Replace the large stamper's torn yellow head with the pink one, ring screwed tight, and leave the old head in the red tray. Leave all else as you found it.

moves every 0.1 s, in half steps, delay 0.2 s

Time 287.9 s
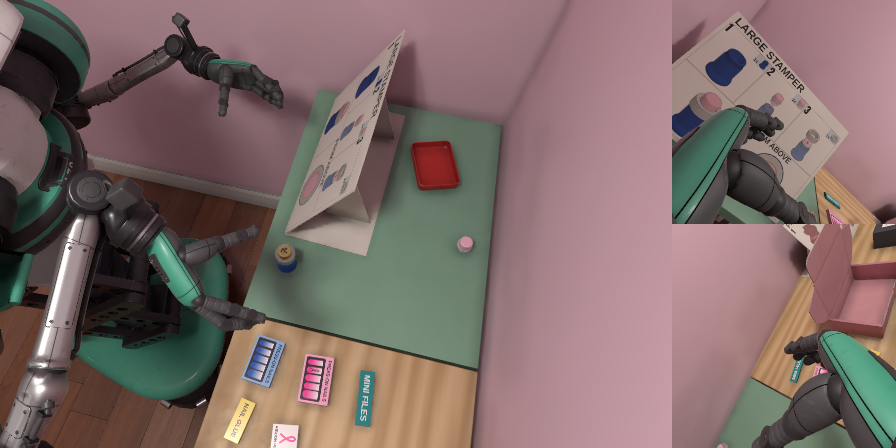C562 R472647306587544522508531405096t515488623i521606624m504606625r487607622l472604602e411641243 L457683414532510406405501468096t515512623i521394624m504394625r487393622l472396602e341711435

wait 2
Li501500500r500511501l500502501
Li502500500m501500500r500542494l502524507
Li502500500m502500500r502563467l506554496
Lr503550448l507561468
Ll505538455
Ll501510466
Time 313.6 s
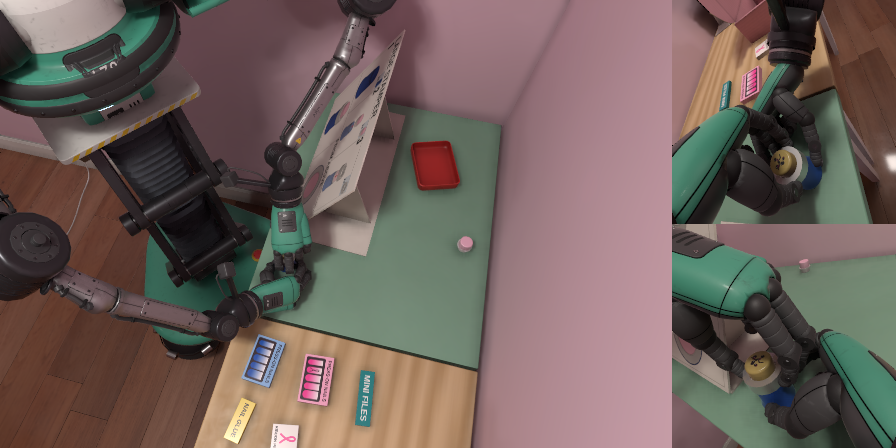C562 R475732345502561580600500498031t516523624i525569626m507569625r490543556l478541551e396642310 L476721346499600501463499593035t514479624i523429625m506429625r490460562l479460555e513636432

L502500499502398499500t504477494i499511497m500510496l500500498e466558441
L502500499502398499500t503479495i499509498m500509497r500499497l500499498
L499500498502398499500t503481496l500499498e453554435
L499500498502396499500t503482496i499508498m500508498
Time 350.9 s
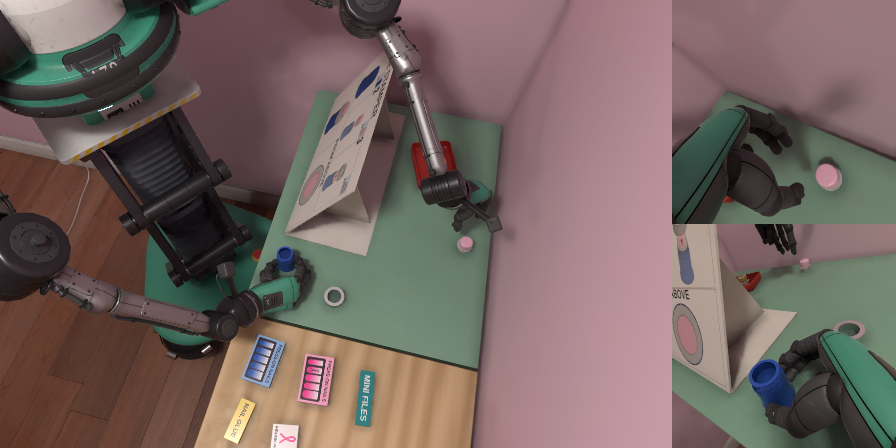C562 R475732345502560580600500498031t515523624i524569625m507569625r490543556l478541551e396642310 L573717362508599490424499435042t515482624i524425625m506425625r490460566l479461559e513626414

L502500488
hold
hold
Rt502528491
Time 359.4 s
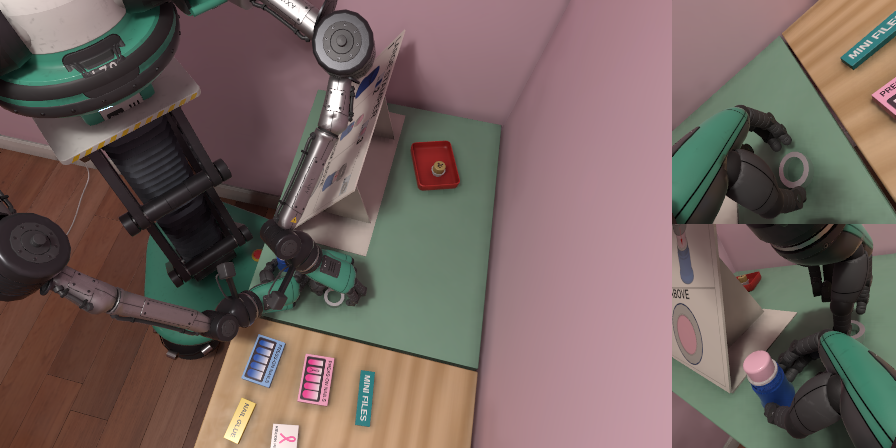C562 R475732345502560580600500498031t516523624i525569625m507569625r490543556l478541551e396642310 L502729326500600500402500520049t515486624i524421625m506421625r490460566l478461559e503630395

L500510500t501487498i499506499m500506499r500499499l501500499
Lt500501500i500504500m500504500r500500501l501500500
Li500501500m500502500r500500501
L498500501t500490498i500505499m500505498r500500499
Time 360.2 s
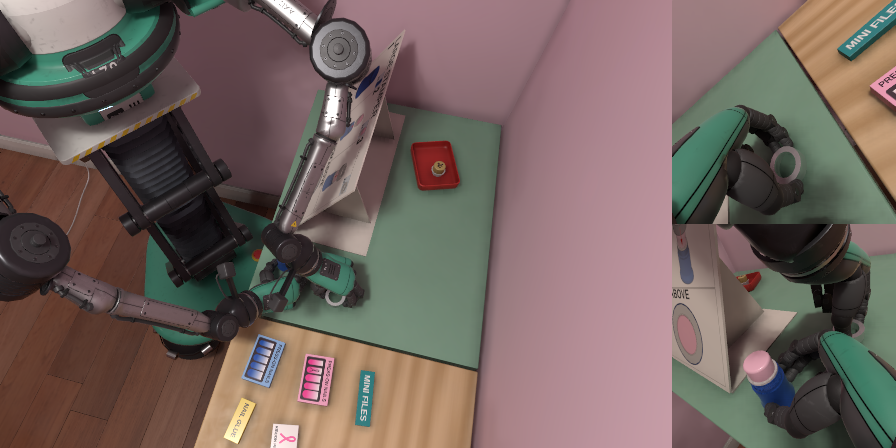C562 R475732345502560580600500498031t516523624i525569625m507569625r490543556l478541551e396642310 L502730326500600500402500521035t516477624i524427625m506426625r490460563l479461557e503632395

L495430504500528500500t501481495r500500497l501499498e530448529
L488428512500536500500t501480494r500500497l501499498e532446539
L477438518500540500500t501478494i498511498l500499498e528450540
L464456528501540502500t502477493m499512496r500499497l500500498
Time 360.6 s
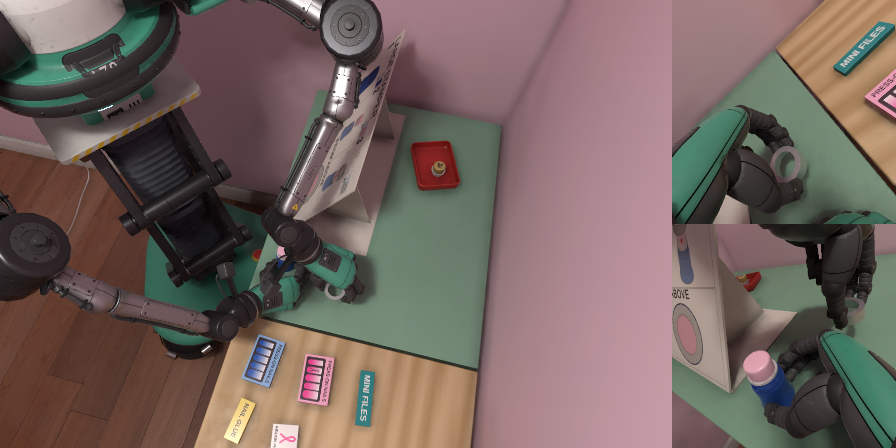C562 R475732345502560580600500498031t516523624i525569625m507569625r490543556l478541551e396642311 L501718327501600500407501537035t515477624i524428625m507426625r490460560l479460555e508622400

L452470536501538502500e522484547
L439486546501538502500l500499498e519504550
L433496552500538500500e515510546
L429500554500538500500t501478494r499499499e511518545
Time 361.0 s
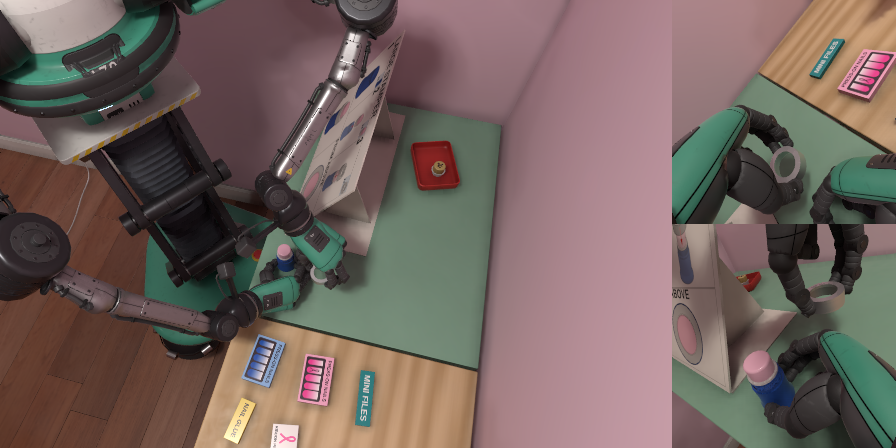C562 R475732345502560580600500498031t516523624i525569625m507569625r490543556l478541551e395642310 L489711336500600500424500565035t516477624i524428625m506426625r490459558l479459552e513618409

L432504550501536502500e509518542
L449504539501528502500t501481495i499510498m500511497r500499499l500499499
L468504527501518502500t501483496i499509498m500509497r500499499
L486500513t501486497i499507499m500508498
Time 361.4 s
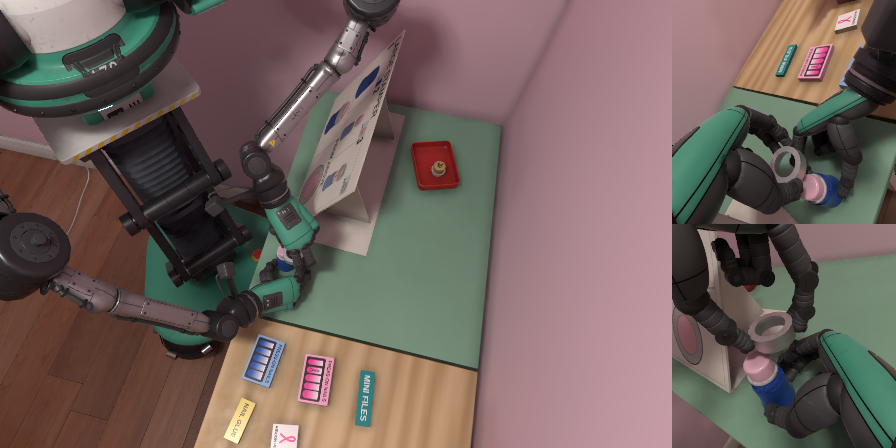C562 R475732345502560580600500498031t516523624i525569625m507569625r490543556l478541551e396642310 L477712345500600500441500580035t516477624i524428625m506426625r490458556l478458551e515621417

L495500504r500499499
Lt501485497
hold
L500500500498500501500
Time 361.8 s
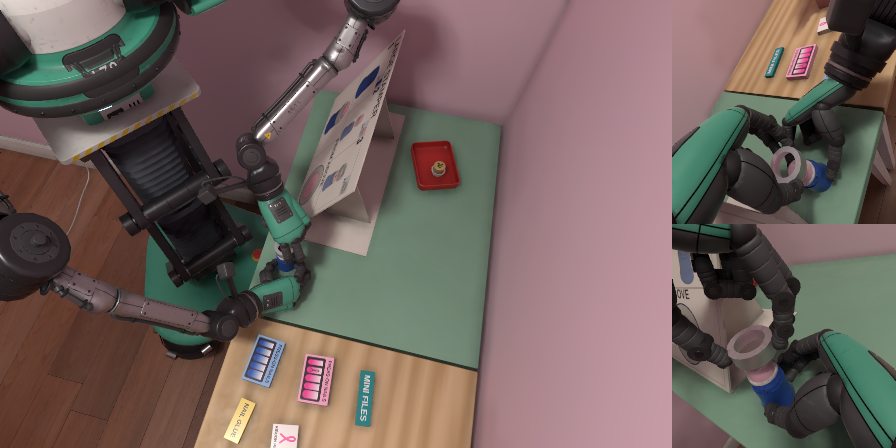C562 R475732345502560580600500498031t516523624i525569625m507569625r490543556l478541551e396642310 L476712346500600500442500581036t516478624i524428626m506426625r490457556l478458551e515621418

L499502503495500504500
L498504505492500508500e504512529
L498504505491500510500
L501506506489500511500e502518540
L502510504488500514500
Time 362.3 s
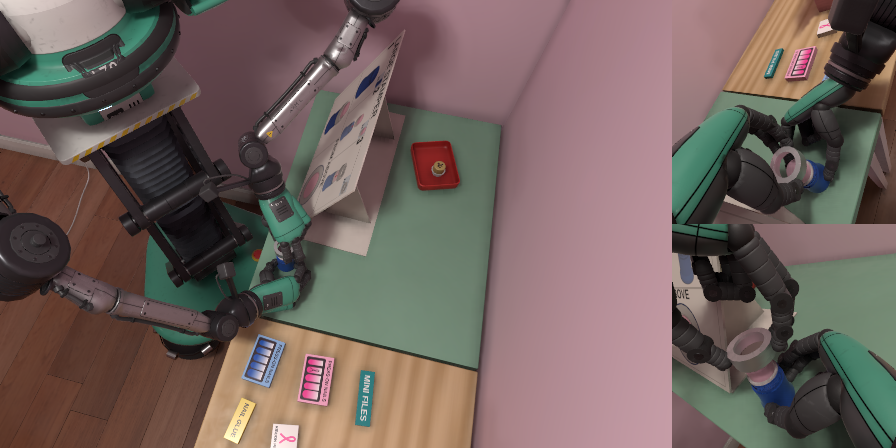C562 R475732345502560580600500498031t516523624i525569625m507569625r490543556l478541551e396642310 L475713347495600496442501582036t516478624i524428626m506426625r490457556l478458551e515623423

L503516503490500513500
L503516501493500509500
L503514501
L500510500
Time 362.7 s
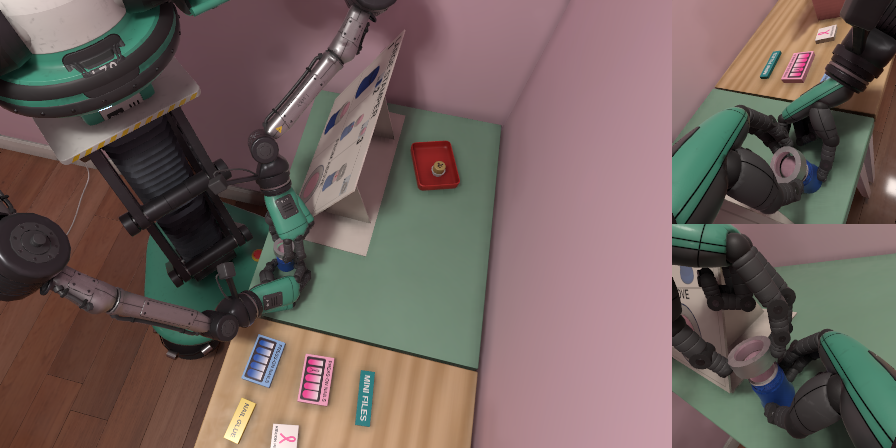C562 R475732345502560580600500498031t516523624i525569625m507569625r490543556l478541551e395642310 L476716347487599489442501582036t516478624i524428626m506426625r490457556l478458551e515625429

L499504498
L497502497
L497500497
L495500498503500497500
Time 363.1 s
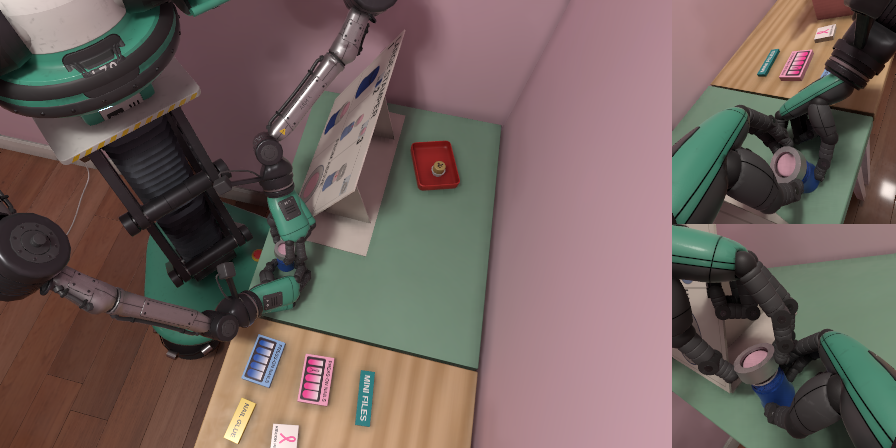C562 R475732345502560580600500498031t516523624i525569625m507569625r490543556l478541551e395642310 L476717347487598489442501582036t516478624i524428626m506426625r490457556l478458551e515626429

L495500498506500493500
Rt503529491m499487496 L497502497507500491500
L498504496508500488500
L499506498511500485500
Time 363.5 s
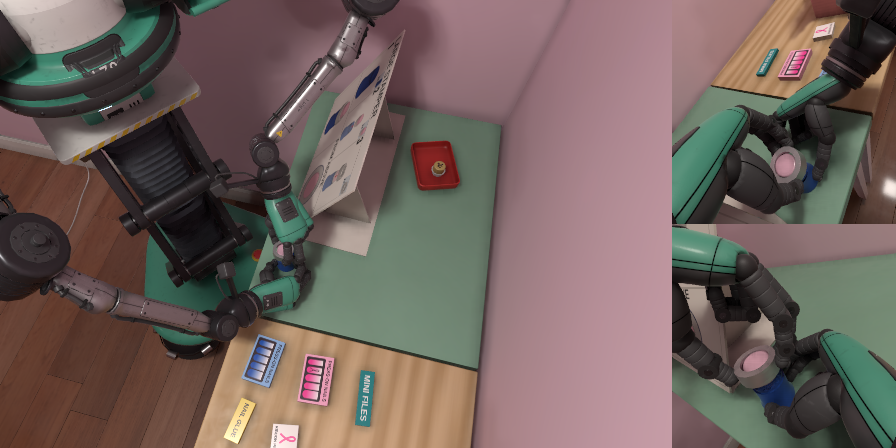C562 R475732345502560580600500498031t516523624i525569625m507569625r490543556l478541551e395642310 L475717347490599491442501582036t516478624i524428626m506426625r490457556l478458551e515627425

L499506498512500482500
L497506497512500482500
L497506497509500485500
L497506499505500491500e494500475
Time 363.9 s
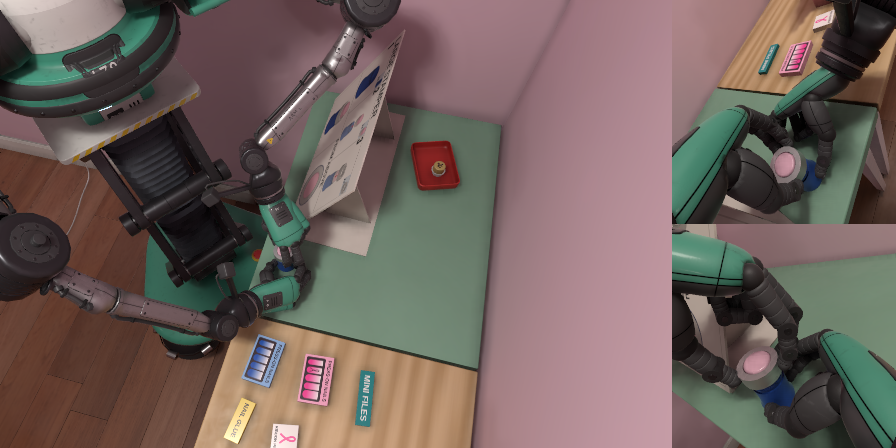C562 R475732345502560580600500498031t516523624i525569625m507569625r490543556l478541551e395642310 L475718346501600499442501582036t516478624i524428626m506426625r490457556l478458551e513628418

L500506500
L503502501501500502500
L505502502500500504500t500485496m501508498
L507500501498500505500
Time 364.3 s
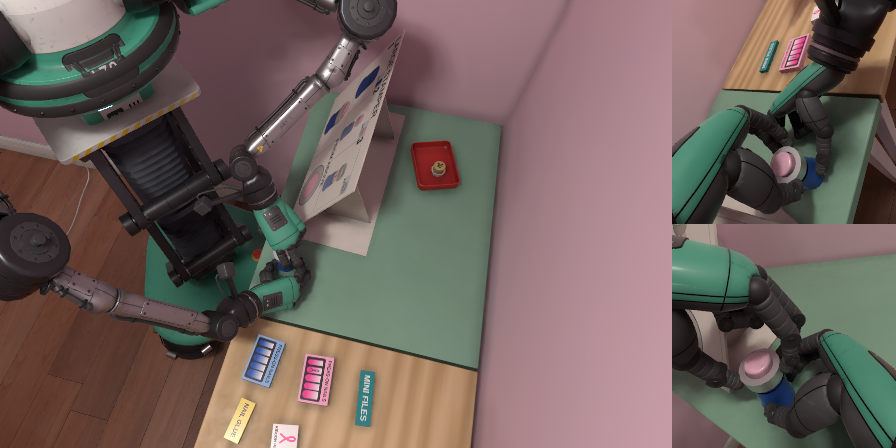C562 R475732345502560580600500498031t516523624i525569625m507569625r490543556l478541551e396642310 L475720346506600502442501582036t515478624i524428626m506426625r490457556l478458551e513628415

L504500500495500504500
L502500504495500504500
L498500505495500504500t500483496i498508498
L499502503
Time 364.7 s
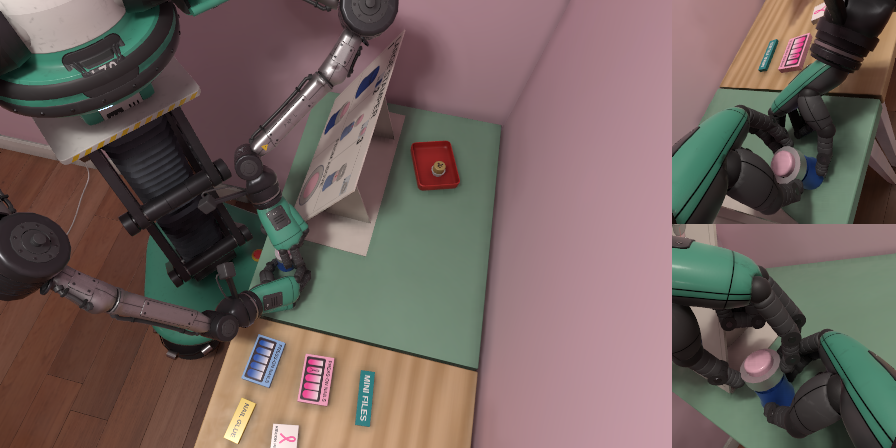C562 R475732345502560580600500498031t517523624i525569625m507569625r490543556l478541551e396642310 L475720346503600500442502582036t515478624i524428626m507426625r490457556l478458551e513628418

Lt501483496m500509497
Rt502528491m499488496 L499504498i499509498
L499504498
Lt501482496
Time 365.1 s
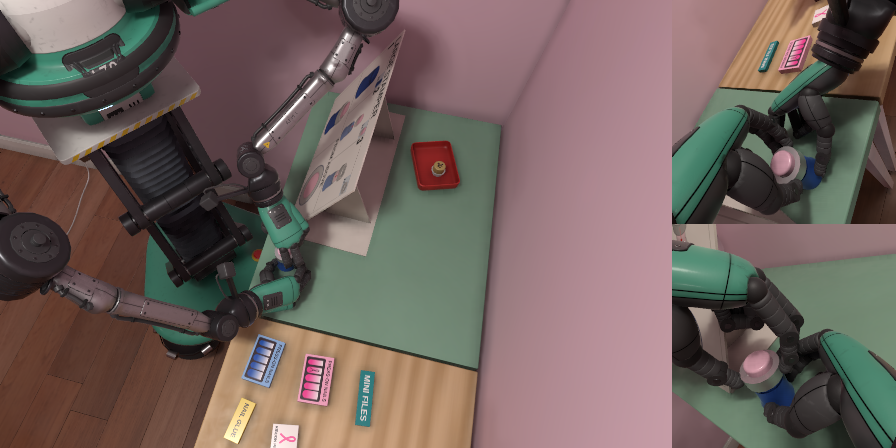C562 R475732345502560580600500498031t517523624i525569625m507569625r490543556l478541551e396642310 L475720347501600498442502582036t515478624i523428625m507426625r490457556l478458551e513628418

Lt502478495i498510498m500511497
Lt502476493i498511497m500512496
Lt502473492i498513497m499513496
L502502499501502502500
L502502499501512502500
L503502501503522501500t502474492
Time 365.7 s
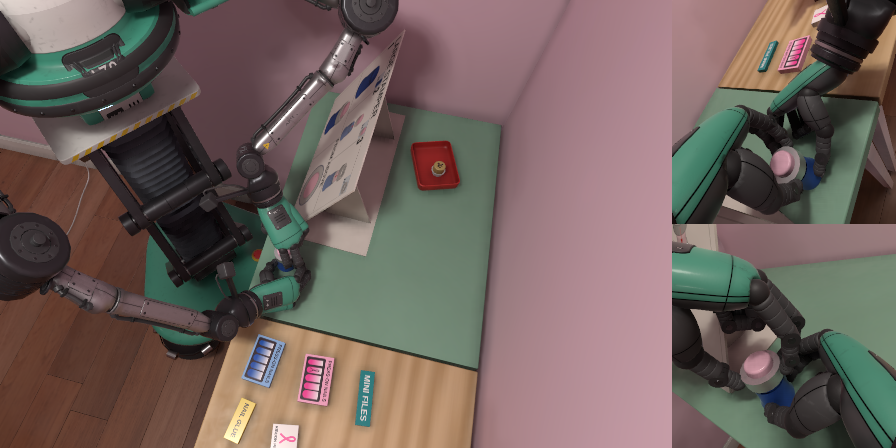C562 R475732345502560580600500498031t516523624i525569625m506569625r490543556l478541551e395642310 L475720346501600499443501582035t515477624i523428625m506427625r490457556l478458551e513628418

L503502501503530501500
L503502501501536502500t502476493i499512497e506494530
L503502501499546503500e507496543
L503502501498558501500i498511498m501512497e506492541
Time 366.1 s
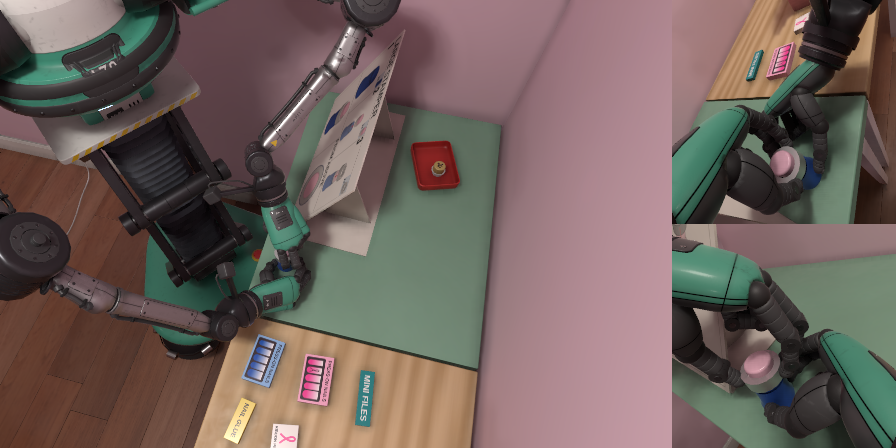C562 R475732345502560580600500498031t516523624i525569625m506569625r490543556l478541551e396642310 L475720347500600500460500592035t516477624i523428625m506427625r490457556l478458551e515626422

L503502501498566501500t501477494m501511497e506482530
L503502501500568500500e505476513
L504502498500568500500e505470496
L504502498498564501500t500483496i499508498m500508498e502462475
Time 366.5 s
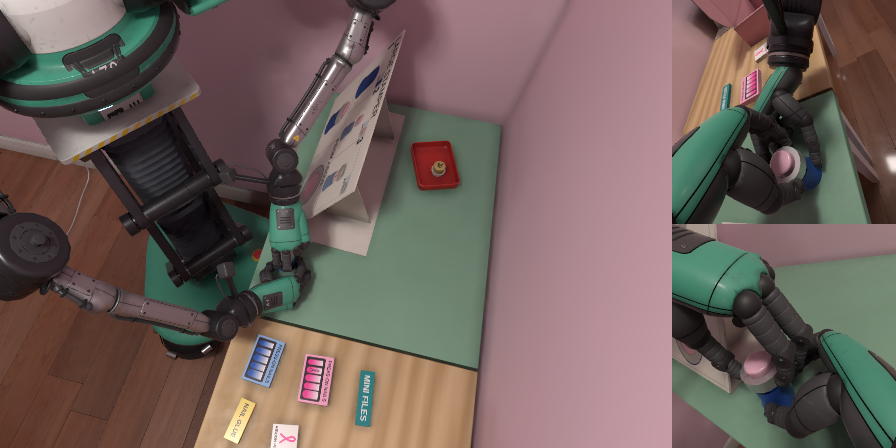C562 R475732345502560580600500497031t516523624i525569625m506569625r490543556l478541551e395642310 L475721347500600500503500600035t516477624i523428625m507427625r490457556l478458551e516623428

L505500496498538501500t500494499i500503499m500503499e501472478
L506498493500510500500t500501500i500499500m500499500
L502498495501490502500i500498500m500498500
L500496496500474500500t499501500i499498500m500498500
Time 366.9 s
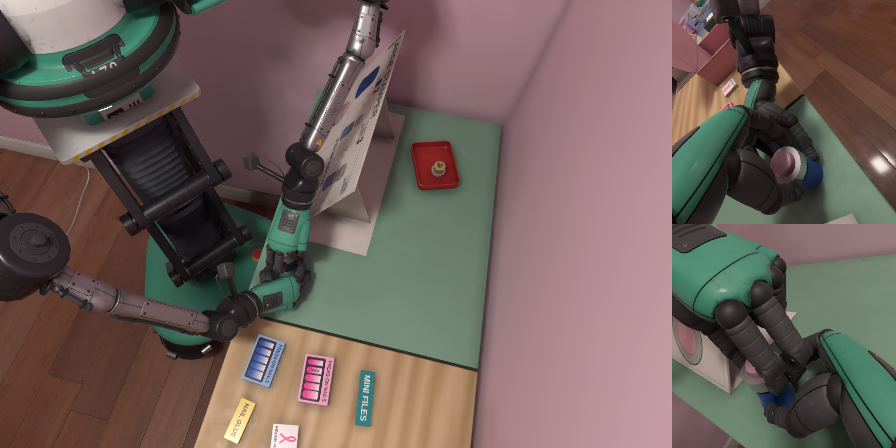C562 R475732345502560580600500497031t516523624i525569625m506569625r490543556l478541551e395642310 L476720346500600500530500595039t517480624i524427625m507426625r490457556l478458551e516618425

L499496498500444500500t499501500i500498500m500497500
L500496500500418500500t500502499i500497500m500497500e488568538
L502496499500404500500m500499500
L501496497499400498500t500502500r500501502l500501501
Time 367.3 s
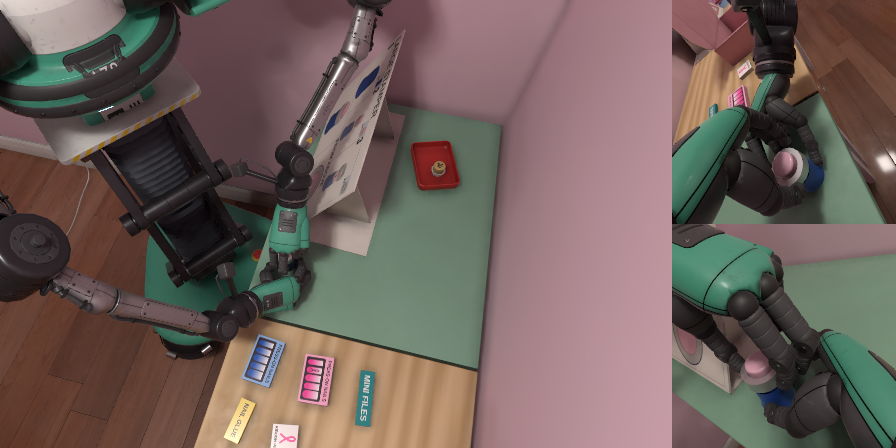C562 R475732345502560580600500498031t516523624i525569625m506569625r490543556l478541551e395642310 L476720346499600500486499599044t516482624i523424625m507423625r490457556l478458551e515628432

L499500498501400497500e478558457
L499500498501400497500m500499500
L501500497501400497500r500500501l500500501e468554435
L500500500502400499500r500500502l500500501
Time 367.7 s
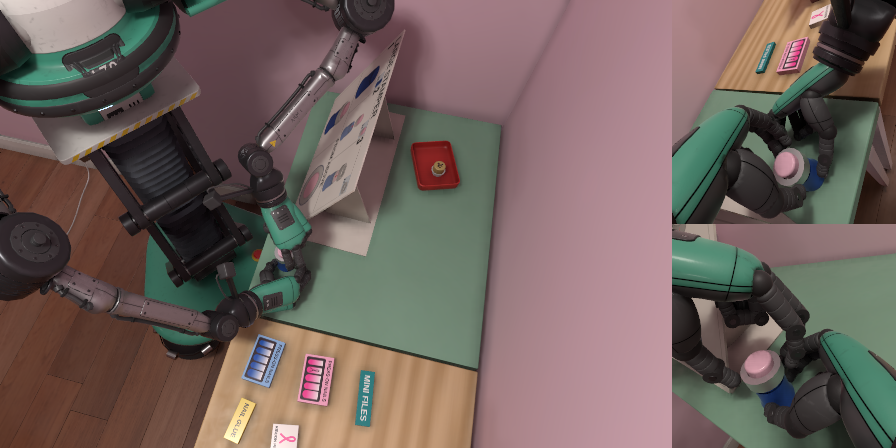C562 R475732345502560580600500498031t516523624i525569625m506569625r490543556l478541551e396642311 L476719346499600500430500572046t516484624i523423625m507423625r490458557l478459552e511640426

L498500501502400499500r500501504l500500501
L497502499504400498500r500501504l500500501e451552440
L497502499504400498500r500501503l500500501
L499500498502404499500t499497500i500502500m499502500r500501505l501502507e452542453
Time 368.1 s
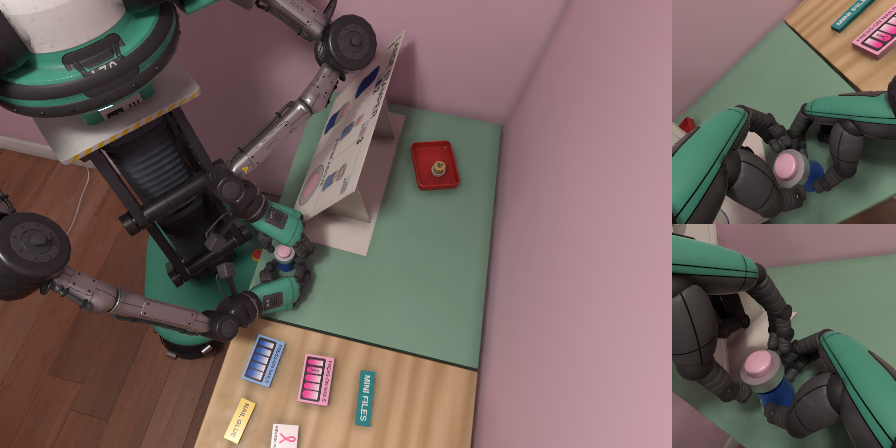C562 R475732345502560580600500498031t516523624i525569625m506569625r490543556l478541551e396642310 L476720347499600499400500508046t516484624i523423625m507423625r490459561l478459553e502651414

L498504501502424499500t499495500i500504500m499505500e468520461
L498506501502448499500i500504500e487496464
L500502500502472499500t500496500i500504500m500504500
Lt500501500i500504500m500504500e502492488
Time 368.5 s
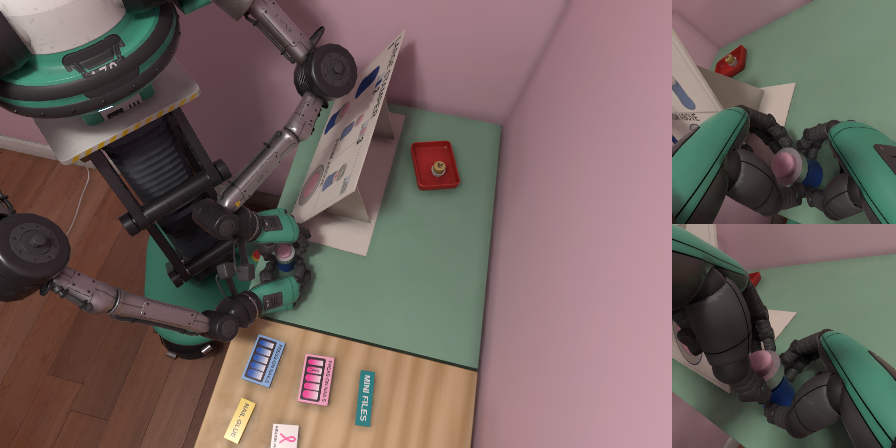C562 R475732345502560580600500498031t516523624i525569625m506569625r490543556l478541551e395642310 L476720347500600500411500454040t515481624i523426625m506426625r490460566l479461560e495656406

L500500500500518500500t501499500i500499500m501500500
L499500498498548501500t501487497i500504499m500505498r500499499l500500499
L499500498498578501500t502474494i499510498m500510497r500500497l500500497e535466522
L502500499500598500500t502468490i499515496m499515495l501500497
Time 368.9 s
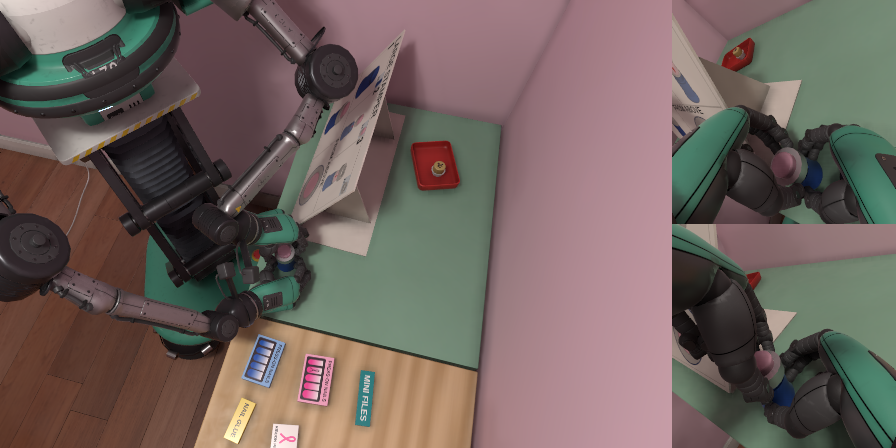C562 R475732345502560580600500498031t516523624i525569625m506569625r490543556l478541551e395642310 L476721346500600500405500470037t515479624i524428625m506427625r490460565l478460559e497653406

L503500501500606500500r500500497e551444543
L503500501500608500500t502469490i498516496m500516494r500500497l501499498
L502500499498610501500t502470491i498514497m500515495l500500498
L502500499498610501500t502472492i498513497r500500497l500500498e541438565
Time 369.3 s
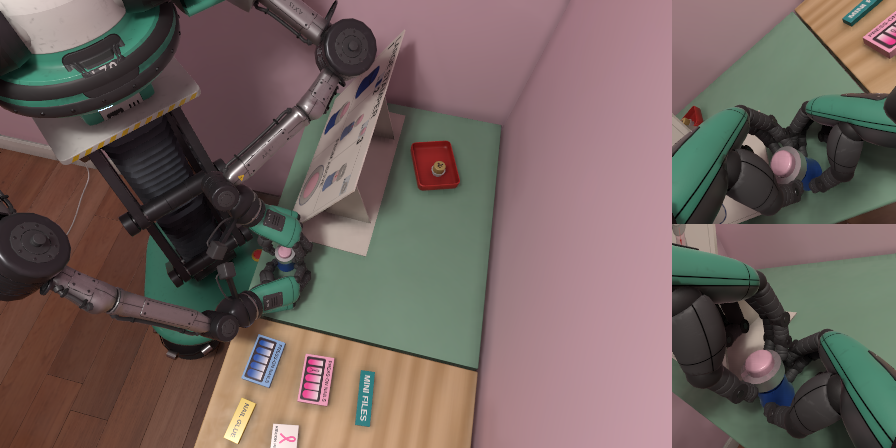C562 R475732345502560580600500497031t517523624i525569625m506569625r490543556l478541551e396642310 L476721346500600500411500545035t515479624i524429625m506428625r491460561l479460556e507643414

L503500501498610501500t501473492i499512497m500513496r500500497l500500498
L502500499498610501500t501476494i499511498m500511497l500499498e528438556
L502500499496610502500t500477494i499510498m500510497r499499498l500499498
L502500499499608503500t500479495i498509498l500499498
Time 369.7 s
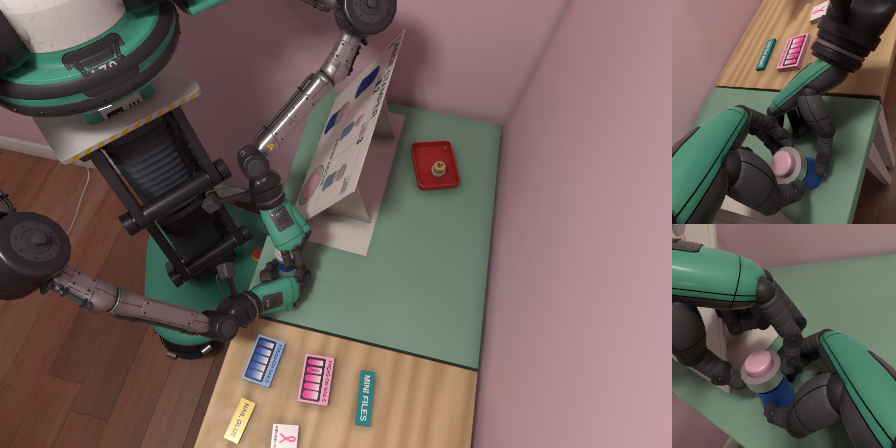C562 R475732345502560580600500497031t516523624i525569625m506569625r490543556l478541551e396642310 L476721346501600501460500592035t516479624i524430625m506429625r491460559l479460554e514630426

L502500499499592503500t500480495i498508498m500509497r500499498
L503498497499572503500t500486497i499506499m500507498r500499499e505448470
Rt501528491i497484496 L503498497498540501500t500495499i500502499m500502499r500500501
L503498497498512501500t500501500i501500500m500499500l500500501
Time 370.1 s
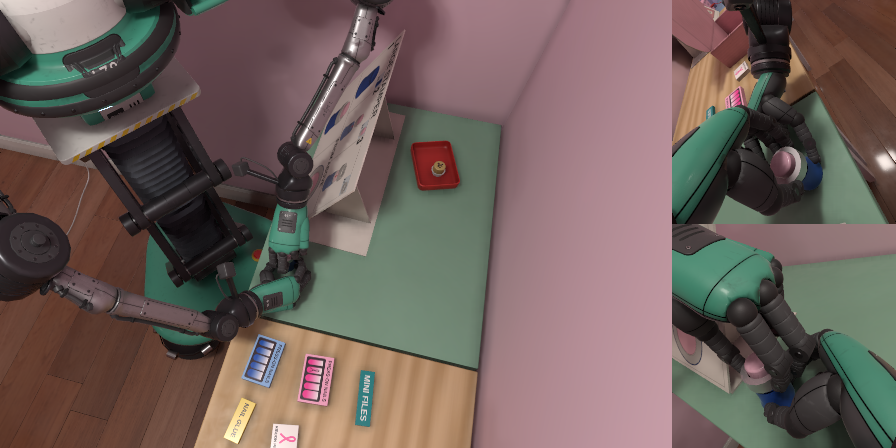C562 R475732345502560580600500497031t516523624i525569625m506569625r490543556l478541551e395642310 L476721346500600501525499597036t515479624i524429625m506428625r490459557l478459552e516619425

Lt500501500i500499500
Lt500501500i500498500m500498500
Lt499501500i500497500m500498500
Lt499504500i500495500m500496500r500500501l500501501
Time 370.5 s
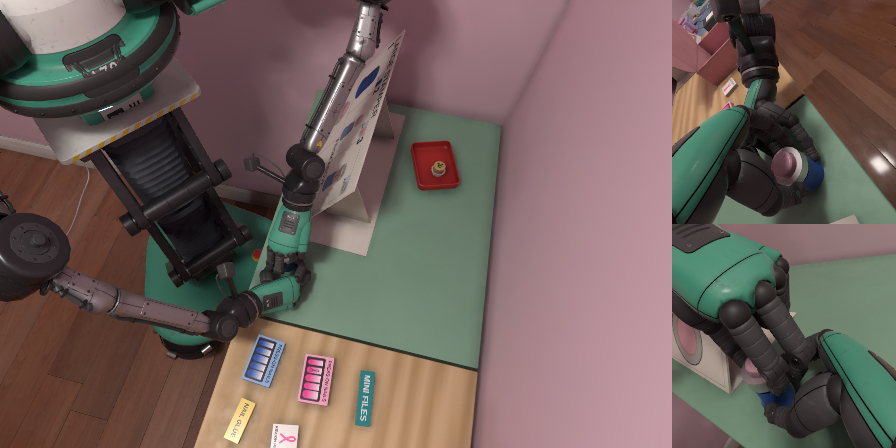C562 R475732345502560580600500497031t516523624i524569626m506569625r490543556l478541551e395642310 L476721346500600500531500595040t516482624i524427625m506426625r490459558l478459553e516618424

Lr500501503l500500502
Rt501527492i498485495 L500500500500494500500t499502500r500502503l501502505
L500498500500480500500t500499500r500502503l501501504
L501496502501458502500t500499500r500500502l500500503
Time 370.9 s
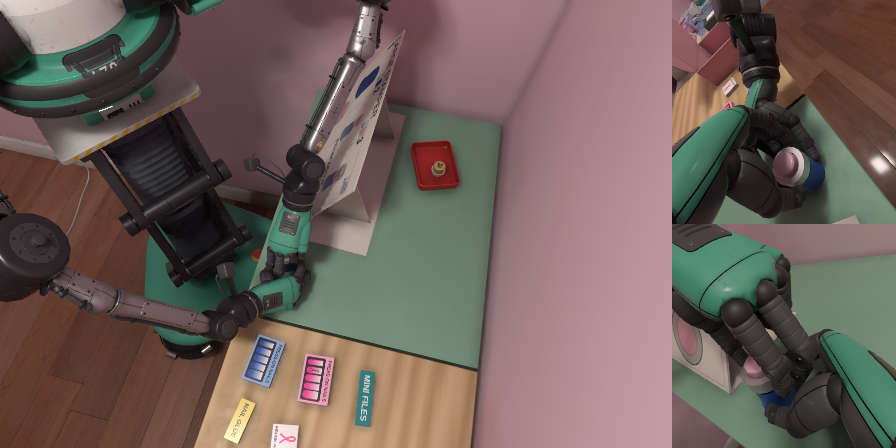C562 R475732345502560580600500498031t515523624i524569626m506569625r490543556l478541551e395642310 L476721346500600500529500596047t515485624i524423625m506423625r490460561l478460555e516618425

L501496502500432500500r500500502l500500502e491560541
L501498502502412499500r500500502
Rt502528491i498485496 L501498497501402497500r500500502
L499498498501402497500l501500501e480558467
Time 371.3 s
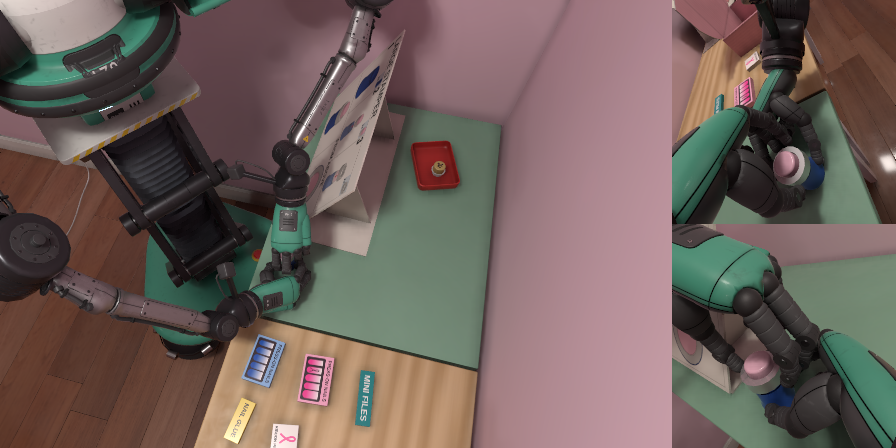C562 R475732345502560580600500498031t515523624i524569625m506569625r490543556l478541551e395642310 L476720347499600501476499597047t515484624i524422625m506423625r490461564l478461559e515629432

L501498497499402498500r500499501
L502500499499402498500m499498500r500499501e472552440
L500502500502400499500r500499501
L497500499504402498500
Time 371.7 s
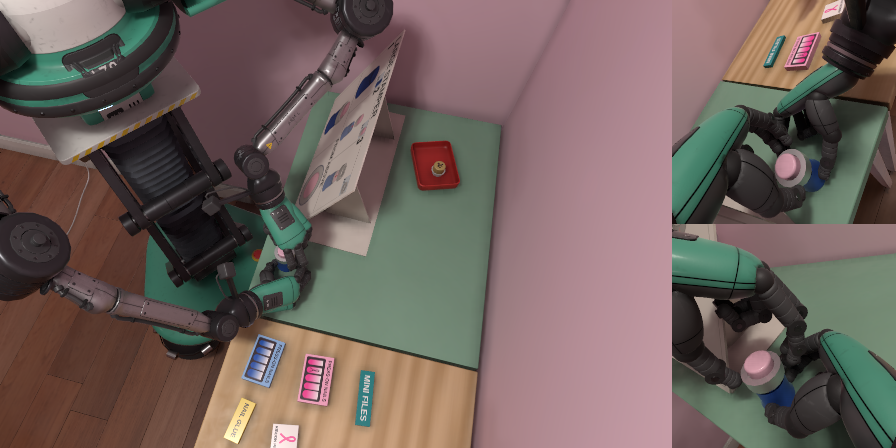C562 R475732345502560580600500498031t515523624i524569625m506569625r490543556l478541551e396642310 L477720346499600499424500565047t515485624i524422625m506423625r490460565l479461559e510641424

L497500499504402498500t500499500e454552439
L497502499502402499500
L499502498502402499500
L497504499502412499500t501500500i499505500m500505500e452538459
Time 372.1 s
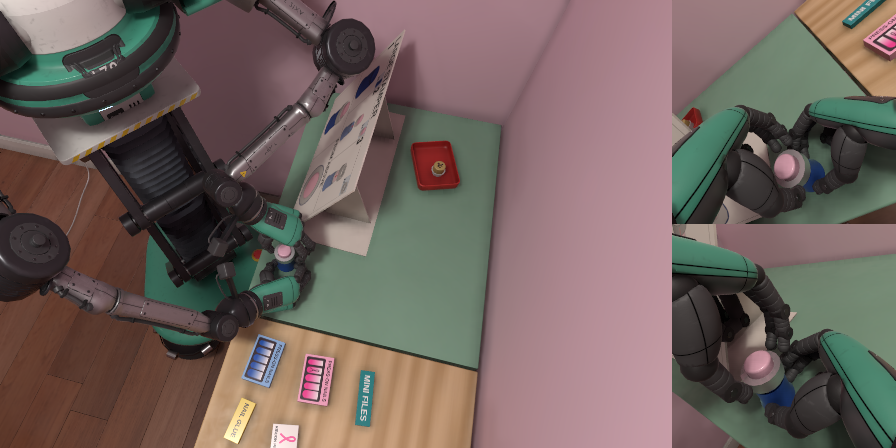C562 R475732345502560580600500498031t515523624i524569625m506569625r490543556l478541551e395642310 L477720346500600499400500500047t515484624i524422625m506422625r490460566l479461560e501652413

L497504499502434499500t501500500e473512462
L499504498502458499500t500501500i500505500m500505500e491494469
L502504499502478499500t499500500i500505500m500505500
L500502500500502500500e504490494
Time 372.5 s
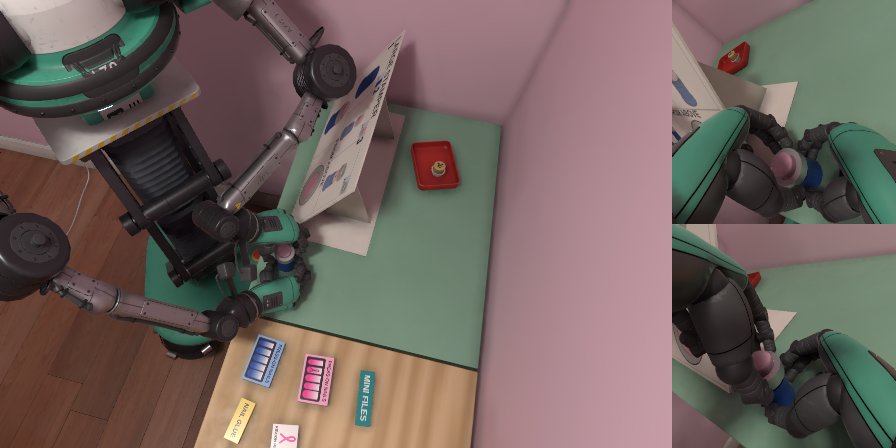C562 R475732345502560580600500498031t515523624i524569625m506569625r490543556l478541551e395642310 L476721347500600500413500450042t515485624i524428625m506427625r490460566l479461560e495656405

L500500500501530502500t500493499i500502499m500502499e517482504
L499498498501560502500t501481497i499506498m500507497r500500498l500500498
L499500498500586500500t502472493i499511497m500511496r500500497
L500500500498604501500t502473493i498513497m500513496r500500497l500500497e549450538
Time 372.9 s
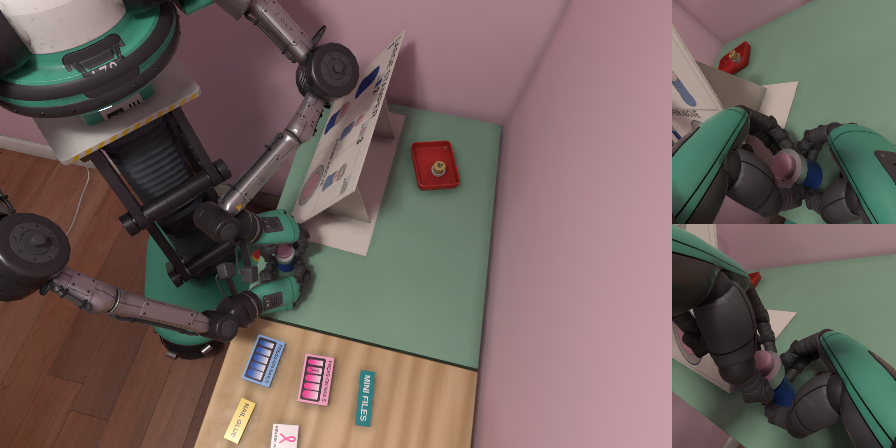C562 R475732345502560580600500498031t515523624i524569625m506569625r490543556l478541551e395642310 L476721346500600500403500476036t515480624i524430625m506429625r490460565l479460559e498653406

L500500500498610501500t502471492i498514496m500514495r500500497
L501498502498610501500t502472492r500500497l501500498e548440556
L503498501498610501500t502473493i499512497m500513496r500500497l501499498
L502500499498610501500t502475493i499511497m500512496r500500497l500499498e538438564
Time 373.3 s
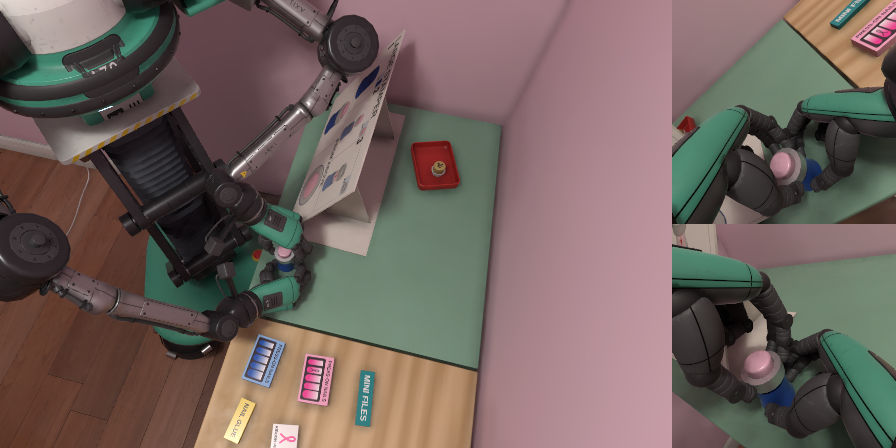C562 R475732345502560580600500497031t516523624i524569625m506569625r490543556l478541551e395642310 L476721346500600500410500543035t515480624i523431625m506429625r490460561l479460556e508642415

L502500499498608501500t501476494m500511497l500500498
L503498501498608501500t500478495i499509498m500509497r500499497l500500498e524438551
L502500499499610503500t500479495l500499498
L502500499499602503500t499480495m500509497l500499498
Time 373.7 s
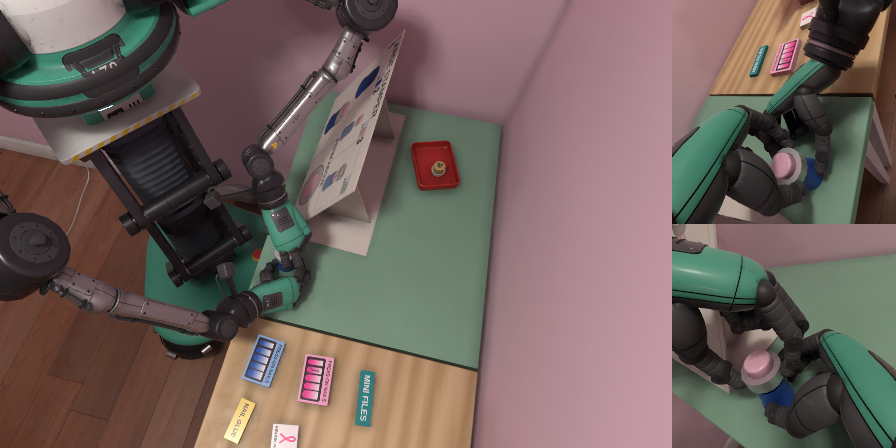C562 R475732345502560580600500497031t516523624i524569626m506569625r490543556l478541551e395642310 L476721346501600501467500594035t516480624i524431625m506430625r491460558l479460553e514630427

L504498498497586503500t499481496i498509498r499499499e508444483
L506498498497560503500t499490498i499505499m500505498r500499500e504456474
L505498496t500499500i500501500m500501500r500500501l500500501
L503498497500500500500t500501500i500499500m500499500
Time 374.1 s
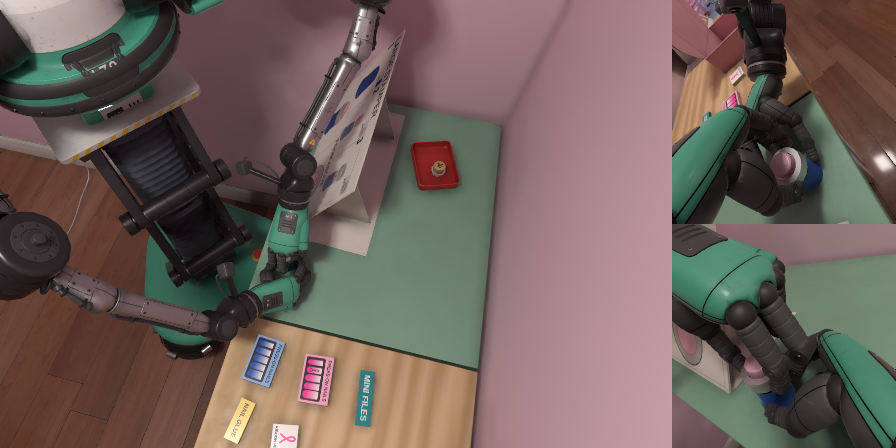C562 R475732345502560580600500497031t516523624i524569626m506569625r490543556l478541551e396642310 L476721346500600500531500595036t516481624i524430625m506429625r490459557l479459552e516618425

L503494497500482500500t500501500i500498500m500498500r500501500
L502496499500462500500t500501500i500498500m500498500
L500496500502432499500t500502500i500498500m500497500e490564543
L501498502502410499500t500503500i500497500m500496500
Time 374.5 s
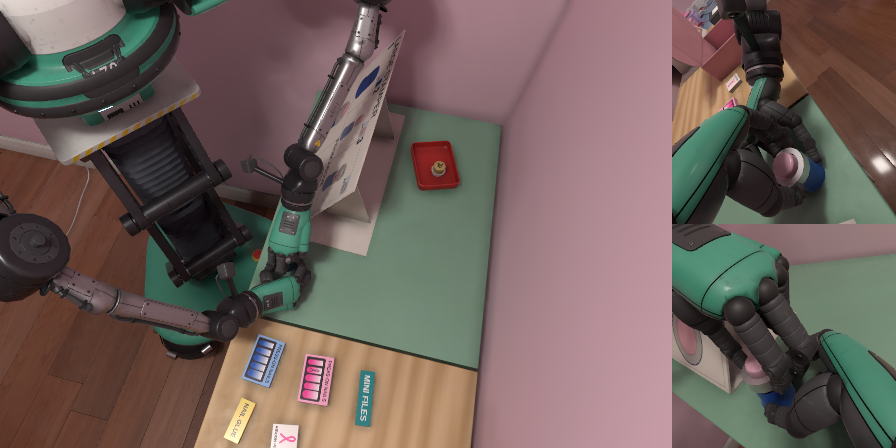C562 R475732345502560580600500498031t515523624i524569626m506569625r490543556l478541551e395642310 L476720346500600500512500599041t516484624i524428625m506427625r491459557l478459552e516622428

L502498499499400498500m500497500e483562496
L500500500499400498500t499500500i500497500m500498500r500500502l500500502
L501498497499400498500
L502500499502400499500t500499500m500498500e471556441
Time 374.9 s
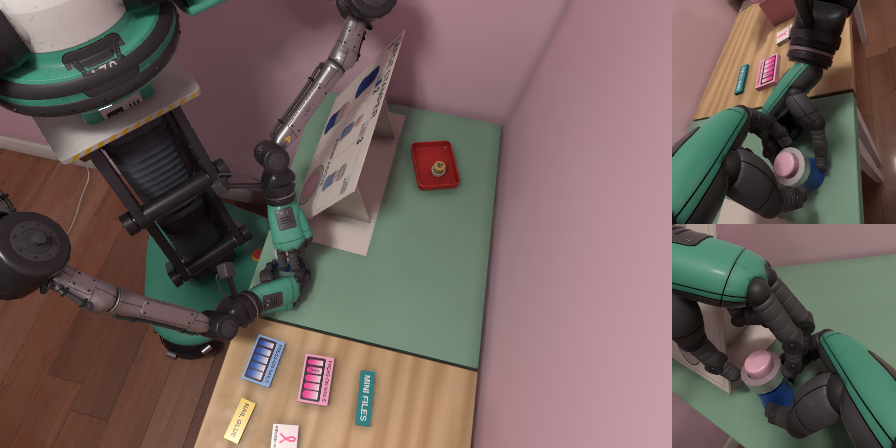C562 R475732345502560580600500498031t515523624i524569626m506569625r490543556l478541551e396642310 L476720346500600500445500584046t516485624i524424625m506424625r491460558l478459553e513635429

L500500500502400499500r500500502l500500501
L497500499502400499500i500499500r500501503l500500502e458554433
L497502499502400499500t500499500
L497502499504400498500r500500502
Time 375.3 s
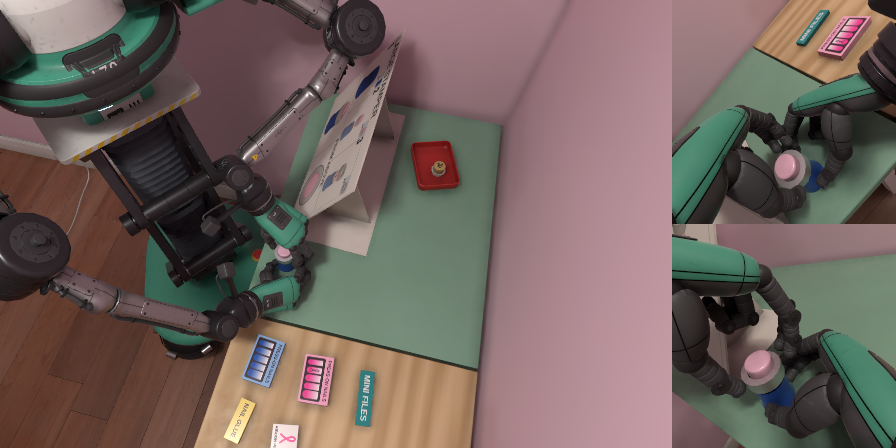C562 R475732345502560580600500498031t515523624i524569626m506569625r490543556l478541551e396642310 L476720346499600499404500527047t516485624i524423625m506423625r491460561l478459556e506646418

L498502501504400498500r500499503l501502503e448548450
L498504501502412499500t499495500i500505500m500504500r499499504l501502504
L499506498502434499500e472514464
L498506501502456499500t500495500m500504500e489494470
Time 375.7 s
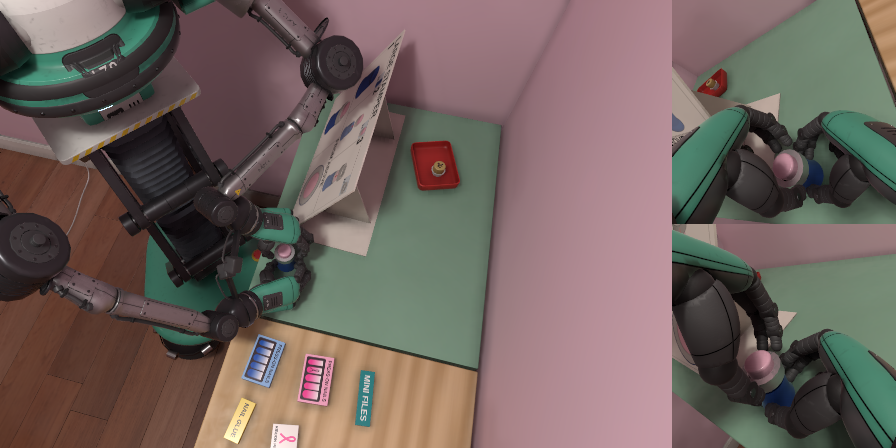C562 R475732345502560580600500498031t515523624i524569626m506569625r490543556l478541551e395642310 L476720346500600499405500468045t515483624i524424625m506424625r490460564l479461559e496656409

L500502500502476499500t500501500i500504500m500504500
L500502500501502502500t501497500i499501500m500501500
L500500500501530502500t502484497i499506499m500506498r500500498l500500498e518482506
L500500500500560500500t503471492i498511497m500512496r500500497
